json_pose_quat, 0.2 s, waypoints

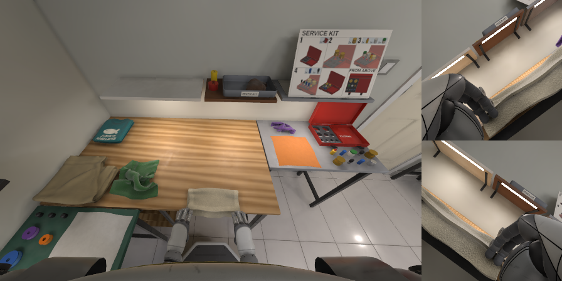R 288 -115 -9, 66 4 -75, 75 4 67, 45, tips 13 18 134, 25 81 135, 7 79 135, -11 82 132. L 297 103 -7, 66 -9 -75, -74 10 -67, 49, tips 13 -18 134, 25 -82 136, 6 -83 135, -11 -81 132. Base. Head 0 48. Camera 129 0 736, 67 0 -74, 0 -100 0
{"right": {"position": [0.288, -0.115, -0.009], "rotation": [0.243, 0.642, 0.679, 0.260], "gripper": 0.045, "thumb": [0.013, 0.018, 0.134], "index": [0.025, 0.081, 0.135], "middle": [0.007, 0.079, 0.135], "ring": [-0.011, 0.082, 0.132]}, "left": {"position": [0.297, 0.103, -0.007], "rotation": [0.234, -0.614, 0.704, -0.270], "gripper": 0.049, "thumb": [0.013, -0.018, 0.134], "index": [0.025, -0.082, 0.136], "middle": [0.006, -0.083, 0.135], "ring": [-0.011, -0.081, 0.132]}, "base": [0.000, 0.000, 0.000], "head": [-0.002, 0.839]}

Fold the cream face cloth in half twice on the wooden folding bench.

{"right": {"position": [0.289, -0.115, -0.007], "gripper": 0.038, "thumb": [0.014, 0.022, 0.134], "index": [0.025, 0.076, 0.135], "middle": [0.007, 0.074, 0.135], "ring": [-0.011, 0.077, 0.132]}, "left": {"position": [0.298, 0.104, -0.006], "gripper": 0.041, "thumb": [0.014, -0.022, 0.134], "index": [0.025, -0.077, 0.136], "middle": [0.006, -0.078, 0.135], "ring": [-0.011, -0.075, 0.132]}}
